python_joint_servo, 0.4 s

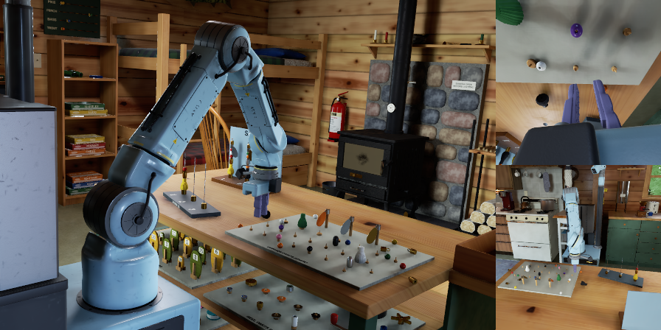R joints 0 31 13 110 -23 47 82, 526 79 49, -1 0 -100, -97 -25 1, 21. Torso joints 465. Base. Camera -427 -871 432, 67 72 -19, 74 -67 6
arm.servo_j([0.000, 0.542, 0.226, 1.920, -0.397, 0.827, 1.435])
arm.gripper.move(0.021)
torso.move(0.465)
base.move(0.000, 0.000, 0.000)

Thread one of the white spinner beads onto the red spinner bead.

arm.servo_j([0.021, 0.553, 0.248, 1.869, -0.425, 0.879, 1.332])
